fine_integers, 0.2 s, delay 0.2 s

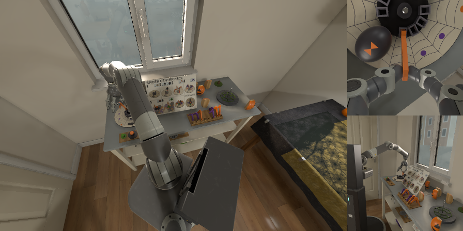R 690 -314 107, 0 11 -99, 5 99 11, 1, tips 0 -14 174, 30 94 176, 0 10 177, -30 95 176. Base. Head -63 53. Camera -26 90 829, 27 -54 -80, -89 -45 0
69008,-31365,10673,-795,-31320,-1755,95,0,-1388,17439,3034,9419,17636,0,1038,17723,-3034,9486,17646,0,0,0,-11022,9236

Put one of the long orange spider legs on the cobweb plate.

69010,-31356,10030,-802,-31326,-1753,0,0,-787,17189,3034,9410,17638,0,38,17273,-3034,9449,17662,-25,-1,4,-11008,9236
